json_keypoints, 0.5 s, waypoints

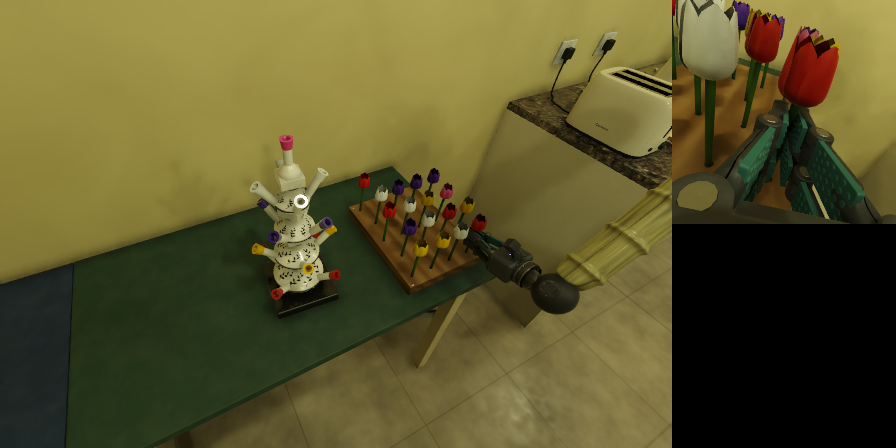R 520 -581 60, 86 -47 -22, -48 -88 2, 5. Base. Camera 506 109 706, 38 -58 -72, -82 -57 3
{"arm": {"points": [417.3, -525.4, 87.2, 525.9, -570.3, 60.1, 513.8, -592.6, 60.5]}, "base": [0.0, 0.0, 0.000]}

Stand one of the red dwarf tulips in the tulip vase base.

{"arm": {"points": [417.9, -523.8, 107.1, 525.3, -571.1, 80.1, 515.8, -588.6, 80.4]}}
